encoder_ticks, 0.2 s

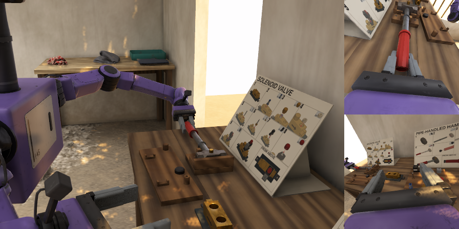R joints 22 8 -123 129 31 129 -79, 431 -413 1030, 86 50 -7, 50 -87 -2, 94. L joints 98 60 54 53 146 99 -140, 574 393 849, 16 -88 -44, -98 -17 0, 30. Torso joints 628. Base. Camera 456 -832 1329, 4 95 -32, 100 -4 0
2295,2142,647,3513,2399,3515,1148,94,3160,2729,2663,2654,3707,3178,457,30,628,0,0,2048

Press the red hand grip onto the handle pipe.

2295,2143,647,3512,2399,3515,1148,94,3163,2730,2666,2670,3713,3159,469,0,628,0,0,2048
